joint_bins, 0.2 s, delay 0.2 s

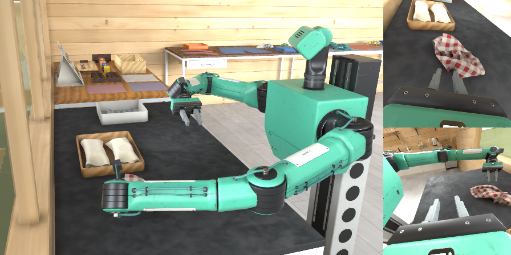R joints 81 72 -74 125 -36 45 -56, 453 -149 194, 1 94 -34, 100 -1 0, 38. L joints 82 22 -84 43 139 -86 89, 746 98 44, -27 -79 -55, -95 32 0, 29. Torso joints 493. Base. Camera 921 1135 649, -32 -89 -33, -94 33 2

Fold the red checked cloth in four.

128 128 128 128 128 128 128 88 127 128 128 130 128 129 129 61 128 128 128 128
